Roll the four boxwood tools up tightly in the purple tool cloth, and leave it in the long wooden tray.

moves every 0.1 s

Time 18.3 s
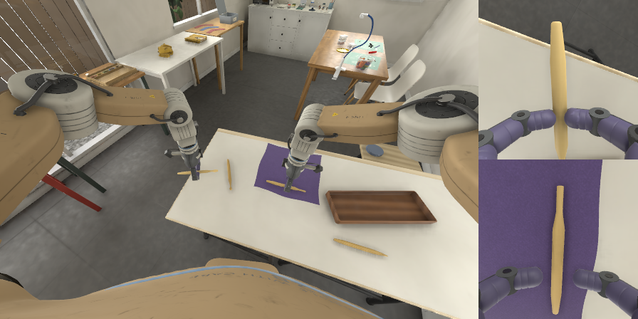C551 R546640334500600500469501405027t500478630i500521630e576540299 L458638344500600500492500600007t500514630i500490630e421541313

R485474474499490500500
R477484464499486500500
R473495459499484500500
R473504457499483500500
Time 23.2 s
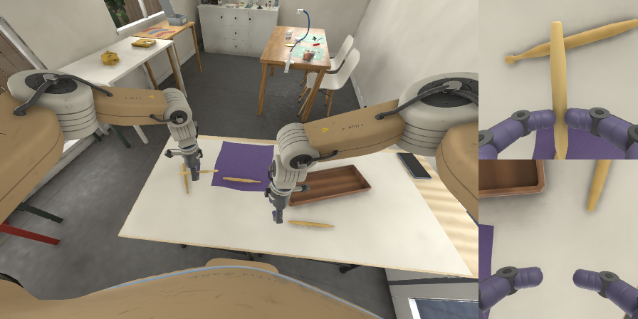C551 R527638307500600500508500400027t500478630i500521630e571538299 L457638343500600500492500600007t500514630i500490630e421542313

hold
hold
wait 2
Lt500494496i500505498
hold
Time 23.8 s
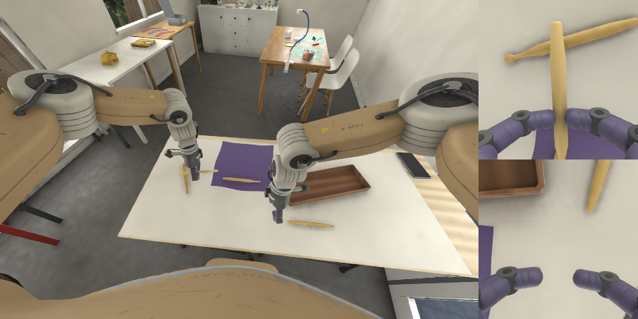C551 R527638307500600500508500400027t500478630i500521630e571538299 L458638343500600500492500600007t500514630i500490630e421542313

hold
hold
hold
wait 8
B499498498
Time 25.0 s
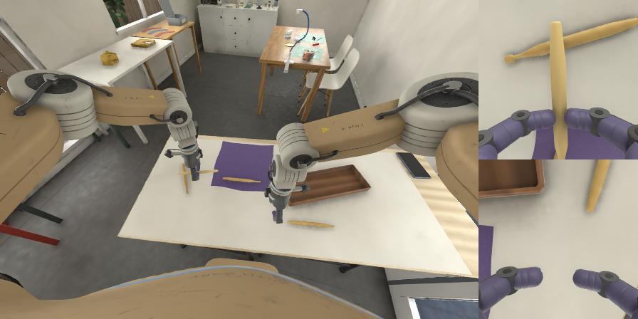C551 R527638307500600500508500400027t500478630i500521630e571538299 L458638343500600500492500600007t500513630i500490630e421542313

B496490487
B492478473
B489471465
B490474468
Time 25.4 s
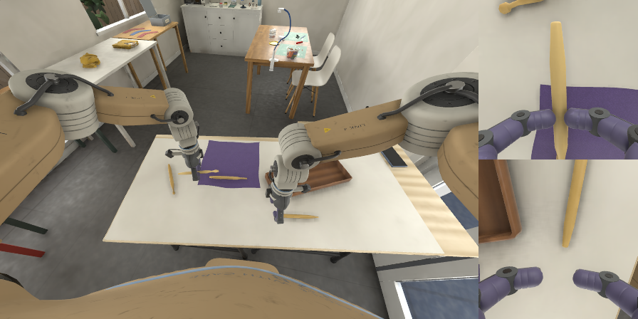C551 R528638306500600500508500400027t500478630i500521630e570537301 L458638343500600500492500600007t500513630i500490630e419541312

B494485481
B500488485
B504481475
B506474465
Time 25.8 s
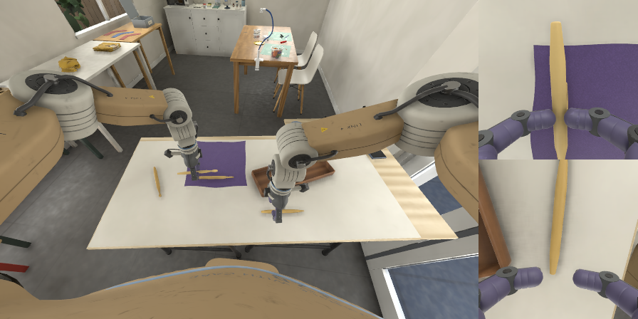C551 R528637307501600500508500400027t500478630i500521630e571538300 L459638344501600500492500600007t500513630i500490630e422542312

B506474466
B505484479
hold
hold
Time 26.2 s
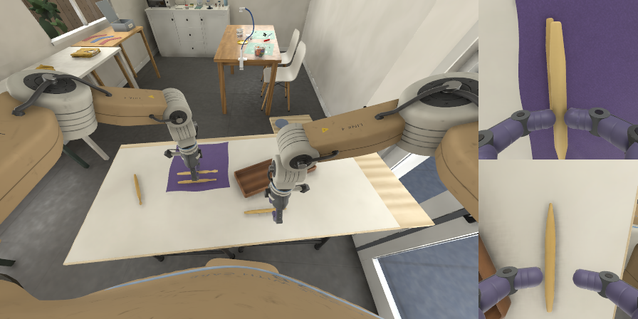C551 R526638306500600500508500400027t500478630i500521630e569538299 L456638343500600500492500600007t500513630i500490630e419541313

hold
hold
hold
hold
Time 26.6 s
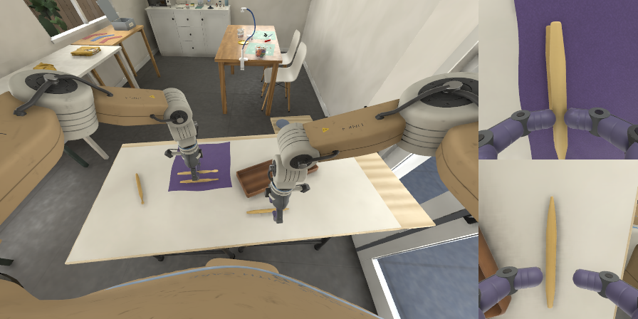C551 R527638307500600500508500400027t500478630i500521630e571538299 L458638343500600500492500600007t500513630i500490630e421542313

hold
hold
L500506501
L501513504500501500500
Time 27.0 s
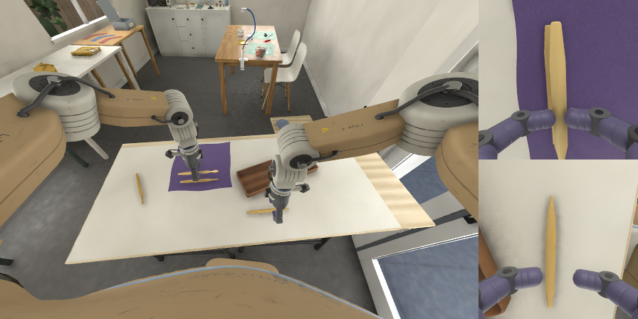C551 R527638307500600500508500400027t500478630i500521630e571538299 L458640344500600500492500600007t500513630i500490630e422542313

L501516504
L501515502
L501514500501501500500
L500512499
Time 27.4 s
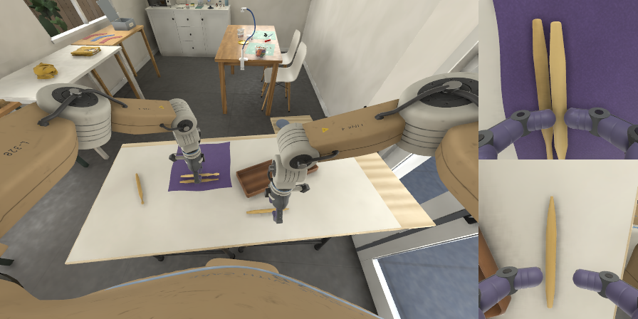C551 R527638307500600500508500400027t500478630i500521630e571538299 L458647346500600500493500600007t500513630i500490630e425547313

L500506499
hold
hold
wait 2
R499499503 Lt500496497i500504498
